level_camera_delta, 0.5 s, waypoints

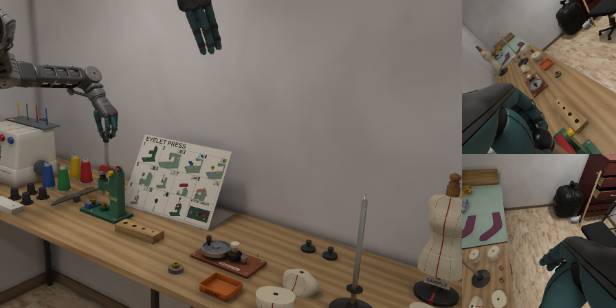R -50 59 1094, 22 88 42, 35 33 -88, 96, tips 15 -12 123, 21 106 124, 4 106 125, -13 107 122. L -444 467 1772, 3 100 1, -75 1 67, 25, tips 15 -25 124, 24 -64 125, 7 -65 125, -10 -43 56. Base. Camera 784, 1 28 96, 100 -3 0

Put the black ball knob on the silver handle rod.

R500500500 L500498502498419504511t501506500i500494500m500494500r500501500 B500500500
